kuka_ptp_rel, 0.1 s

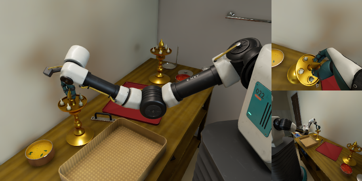R joints 52 12 70 -20 -96 44, 610 -415 250, 0 0 -100, 53 -85 0, 25, tips 15 26 124, 24 67 125, 6 66 125, -10 42 57, -22 42 51. Torso joints 361. Base. Camera 420 342 728, -10 -84 -54, -99 13 -2

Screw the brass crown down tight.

PTP_REL {A1 -1.42, A2 1.95, A3 3.15, A4 6.21, A5 1.05, A6 -6.81}
GRIP(32.4)
SET_thumb({thumb_x 0.1, thumb_y -1.1, thumb_z 0.1})
